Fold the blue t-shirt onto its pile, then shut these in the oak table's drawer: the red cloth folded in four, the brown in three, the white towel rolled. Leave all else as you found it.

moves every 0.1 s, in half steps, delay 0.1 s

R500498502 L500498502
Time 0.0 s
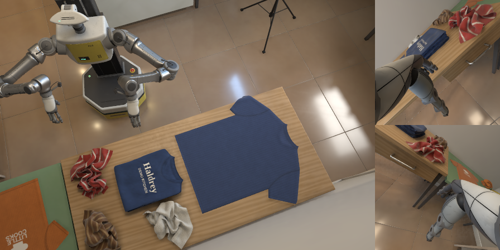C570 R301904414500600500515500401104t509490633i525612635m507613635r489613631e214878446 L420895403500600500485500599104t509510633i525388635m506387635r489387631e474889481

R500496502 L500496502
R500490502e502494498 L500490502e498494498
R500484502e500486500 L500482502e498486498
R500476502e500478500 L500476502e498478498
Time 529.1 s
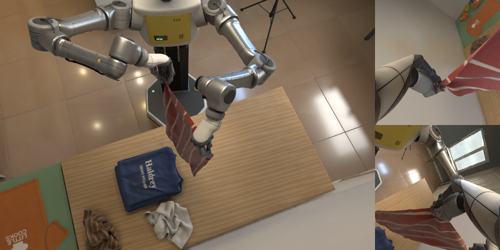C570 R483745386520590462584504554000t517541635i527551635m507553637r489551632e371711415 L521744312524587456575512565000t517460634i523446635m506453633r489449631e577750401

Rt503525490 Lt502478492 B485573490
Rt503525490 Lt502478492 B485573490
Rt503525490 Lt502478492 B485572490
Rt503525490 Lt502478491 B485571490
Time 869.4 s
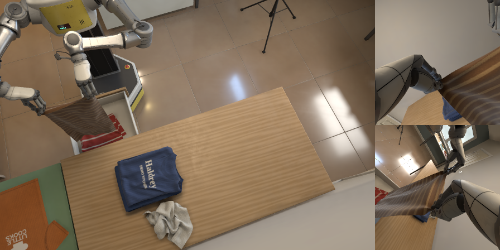C570 R340780366514591461597496525000t517540635i525553635m507555637r488551631e258789416 L393780383514591461471542586000t518453634i526441637m505447636r489449632e446784470

R501518490509500505500t503525490 L507518489509500505500t502478491
R501520490509500505500t503525490 L505520491510500503500t502478491
R503520490510502503500t503525490 L507520491510500503500t502478491
R501520490510502503500t503525490 L507520491510500503500t502478491
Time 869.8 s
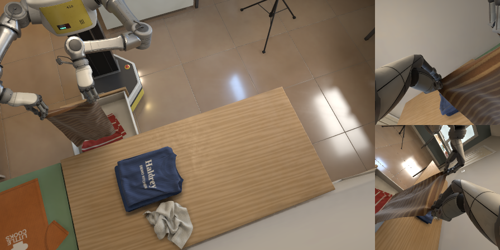C570 R341784363512594467597497525000t517540635i525553635m507555637r488551631e261789416 L394784381511594467470535589000t518453634i526441637m505447636r489449632e445785469

R501520490507500505500t503525490 L507520493508500503500t502478491
R501520490507500505500t503525490 L505520493508500503500t502478491e498506498
R501516492507500505500t503525490 L507518493507500505500t502479491e496500498
R500508496506500503500t503525490 L504510497506500503500t502479491e496502498
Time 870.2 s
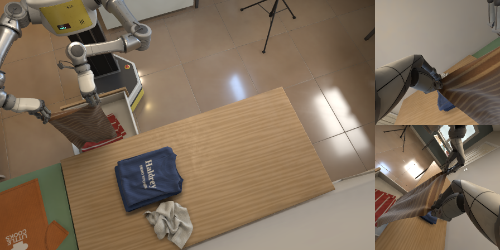C570 R342788361510596473597497525000t517540635i525553635m507555637r488551631e264790415 L395788379509596474469528591000t518453635i526441637m505447636r489449632e444786468

R500502502t503525490 Lt502479491
Rt503525490 Lt502479491
Rt503525490 Lt502479491
Rt503525490 Lt502479491
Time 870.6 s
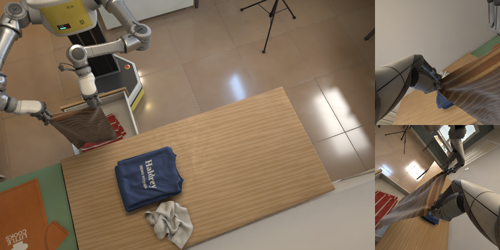C570 R342790360509597476597497525000t517540635i525553635m507555637r488551631e265790415 L395790378508597476469525592000t518453634i526441637m505447636r489449632e443785468

Rt503525490 Lt502479491
Rt503525490 Lt502479491
Rt503525490 Lt502479491
Rt503525490 Lt502479491
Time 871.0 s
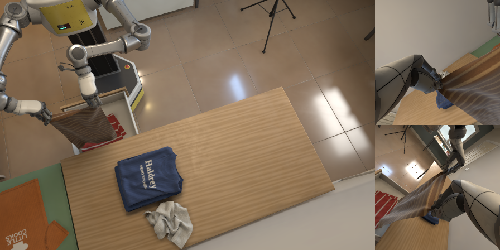C570 R342790360509597475597497525000t517540635i525553635m507555637r488551631e265790415 L395790378508597476469525592000t518453634i526441637m505447636r489449632e443785468

Rt503525490 Lt502479491
Rt503525490 Lt502479491
Rt503525490 Lt502479491
Rt503525490 Lt502479491
Rt503525490 Lt502479491
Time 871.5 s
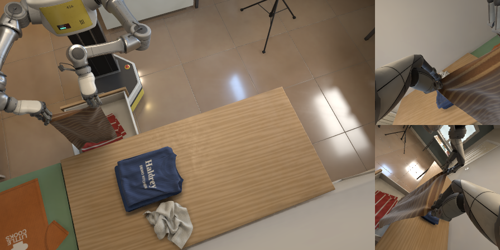C570 R342790360509597475597498525000t517540635i525553635m507555637r488551631e265790415 L395790378508597476469525592000t518453634i526441637m505447636r489449632e443785468

Rt503525490 Lt502479491
Rt503525490 Lt502479491
Rt503525490 Lt502479491
Rt503525490 Lt502479491
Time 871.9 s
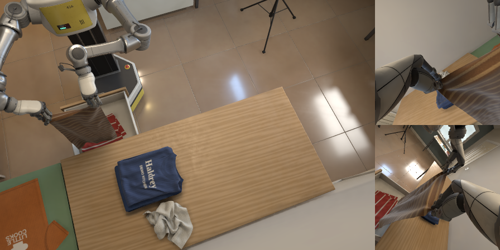C570 R342790360509597475597498525000t517540635i525553635m507555637r488551631e265790415 L395790378508597476469525592000t518453634i526441637m505447636r489449632e443785468

Rt503525490 Lt502479491
Rt503525490 Lt502479491
Rt503525490 Lt502479491
Rt503525490 Lt502479491
Rt503525490 Lt502479491
Rt503525490 Lt502479491
R498502502t503525490 L504502502t502479491
R498510498t503525490 L504510500t502479491
R500520496t503525490 L504520497t502479491
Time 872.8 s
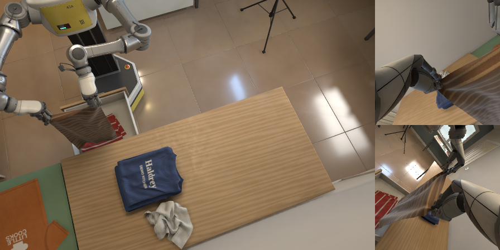C570 R342790360509597475597497525000t517540635i525553635m507555637r488551631e265790415 L395790378508597476469525592000t518453634i526441637m505447636r489449632e443786468

R501526494502500502500t503525490 L505526495t502479491
R501526494t503525490 L505528495502498502500t502479491
R501526494t503525490 L505528495t502479491
R498526496502500500500t503525490 L504526498502500500500t502479491
